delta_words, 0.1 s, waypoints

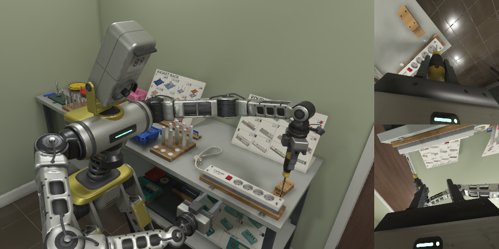R 119 648 721, 62 0 78, -78 1 62, 50. L 406 559 835, 0 100 0, -6 0 -100, 33. Base. Camera 793, 2 45 89, 100 -5 0

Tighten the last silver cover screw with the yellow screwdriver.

R right 0 ccw 1 tipleft 1 L left 1 near 3 ccw 39 close 10
